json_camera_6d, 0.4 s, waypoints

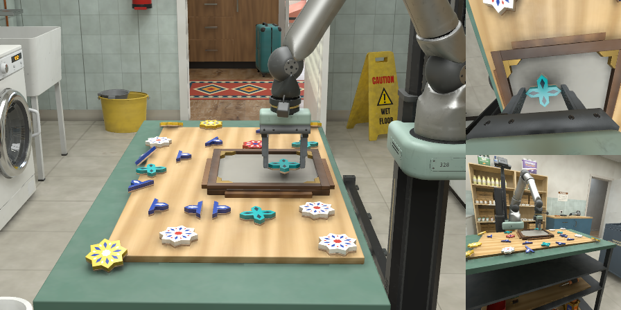R 116 16 1459, 1 95 31, -100 0 3, 71. Camera 529, -1 -95 -31
{"arm": {"position": [0.116, 0.016, 1.459], "rotation": [-0.032, 0.311, -0.950, -0.999, -0.002, 0.033], "gripper": 0.071}}

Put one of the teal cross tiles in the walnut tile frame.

{"arm": {"position": [0.117, 0.019, 1.469], "rotation": [-0.034, 0.317, -0.948, -0.999, 0.000, 0.036], "gripper": 0.061}}
